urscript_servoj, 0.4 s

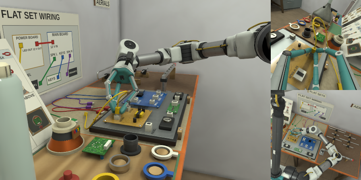R joints 95 39 -84 94 -49 53 -151, 580 116 795, -19 84 -51, 98 15 -11, 8, tips 0 -21 202, 10 -1 199, -1 0 197. Torso joints 115. Base. Camera 321 669 1042, 32 -90 -29, -94 -33 1
servoj([1.6645, 0.6857, -1.4692, 1.6447, -0.8585, 0.9261, -2.6285])
rq_move(243)
set_thumb([0.000, -0.021, 0.202])
set_index([0.010, -0.001, 0.199])
set_middle([-0.001, 0.000, 0.197])
set_torso([0.115])
set_base([0.000, 0.000, 0.0000])

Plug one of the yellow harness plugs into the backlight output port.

servoj([1.6643, 0.6846, -1.4732, 1.6420, -0.8656, 0.9237, -2.6297])
rq_move(255)
set_thumb([0.000, -0.007, 0.198])
set_index([0.001, 0.009, 0.199])
set_middle([-0.012, 0.007, 0.202])
